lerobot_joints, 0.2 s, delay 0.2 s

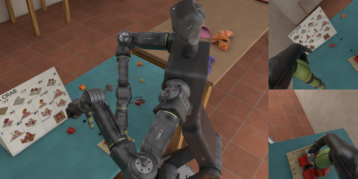R joints 83 6 -125 105 -118 19 -170, 272 111 70, 2 4 -100, -23 97 4, 6, tips 15 34 124, 23 53 125, 6 57 125, -11 43 56, -22 42 51. L joints 58 82 -43 128 84 -70 20, 401 288 335, 0 0 -100, -90 44 0, 72, tips 15 12 123, 15 -105 124, 6 -44 74, -10 -40 66, -22 -40 59. Torso joints 476. Base. Camera 29 981 1164, 17 -74 -65, -97 -25 4
{"right_j1.pos": 82.7, "right_j2.pos": 6.4, "right_j3.pos": -124.9, "right_j4.pos": 104.7, "right_j5.pos": -118.0, "right_j6.pos": 19.3, "right_j7.pos": -170.5, "right_grip.pos": 7, "right_thumb_x.pos": 14.6, "right_thumb_y.pos": 33.9, "right_thumb_z.pos": 123.7, "right_index_x.pos": 23.4, "right_index_y.pos": 53.1, "right_index_z.pos": 125.0, "right_middle_x.pos": 6.0, "right_middle_y.pos": 57.2, "right_middle_z.pos": 124.9, "right_ring_x.pos": -10.5, "right_ring_y.pos": 42.6, "right_ring_z.pos": 56.0, "right_little_x.pos": -22.2, "right_little_y.pos": 42.3, "right_little_z.pos": 50.8, "left_j1.pos": 57.5, "left_j2.pos": 81.8, "left_j3.pos": -42.6, "left_j4.pos": 127.8, "left_j5.pos": 84.1, "left_j6.pos": -69.6, "left_j7.pos": 19.5, "left_grip.pos": 75, "left_thumb_x.pos": 15.4, "left_thumb_y.pos": 12.1, "left_thumb_z.pos": 123.1, "left_index_x.pos": 15.2, "left_index_y.pos": -105.4, "left_index_z.pos": 123.7, "left_middle_x.pos": 6.2, "left_middle_y.pos": -43.6, "left_middle_z.pos": 74.1, "left_ring_x.pos": -10.0, "left_ring_y.pos": -40.2, "left_ring_z.pos": 65.7, "left_little_x.pos": -21.6, "left_little_y.pos": -39.6, "left_little_z.pos": 59.3, "t1.pos": 476.2, "forward.pos": 0.0, "left.pos": 0.0, "turn_left.pos": 0.0}

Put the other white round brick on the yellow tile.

{"right_j1.pos": 82.1, "right_j2.pos": 6.2, "right_j3.pos": -125.4, "right_j4.pos": 103.7, "right_j5.pos": -118.0, "right_j6.pos": 18.7, "right_j7.pos": -171.0, "right_grip.pos": 0, "right_thumb_x.pos": 14.9, "right_thumb_y.pos": 48.5, "right_thumb_z.pos": 118.7, "right_index_x.pos": 21.8, "right_index_y.pos": 46.4, "right_index_z.pos": 122.4, "right_middle_x.pos": 5.7, "right_middle_y.pos": 48.8, "right_middle_z.pos": 120.9, "right_ring_x.pos": -10.8, "right_ring_y.pos": 42.8, "right_ring_z.pos": 55.8, "right_little_x.pos": -21.8, "right_little_y.pos": 42.3, "right_little_z.pos": 50.7, "left_j1.pos": 57.5, "left_j2.pos": 81.8, "left_j3.pos": -42.6, "left_j4.pos": 127.7, "left_j5.pos": 84.1, "left_j6.pos": -69.6, "left_j7.pos": 19.5, "left_grip.pos": 74, "left_thumb_x.pos": 15.4, "left_thumb_y.pos": 12.1, "left_thumb_z.pos": 123.1, "left_index_x.pos": 15.4, "left_index_y.pos": -105.1, "left_index_z.pos": 124.3, "left_middle_x.pos": 6.0, "left_middle_y.pos": -43.7, "left_middle_z.pos": 74.5, "left_ring_x.pos": -10.0, "left_ring_y.pos": -40.2, "left_ring_z.pos": 65.8, "left_little_x.pos": -21.4, "left_little_y.pos": -39.6, "left_little_z.pos": 59.3, "t1.pos": 476.2, "forward.pos": 0.2, "left.pos": 0.0, "turn_left.pos": 0.0}
